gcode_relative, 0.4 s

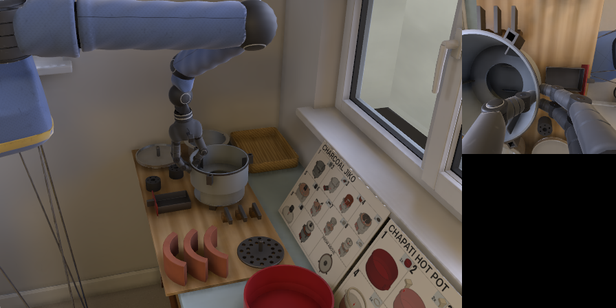R 620 -43 923, 8 -3 -100, -95 30 -9, 0, tips 0 -13 176, 15 8 178, -15 8 177. Camera -96 -1410 1847, 47 73 -50, 84 -54 1

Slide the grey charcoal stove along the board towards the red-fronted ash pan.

G91 G1 X0.4 Y-0.6 Z11.2 A0.0 B0.0 C0.0 S29.9
M100 (thumb) 0.0 -21.0 0.7
M100 (index) 0.0 18.7 1.3
M100 (middle) 0.0 18.7 1.2
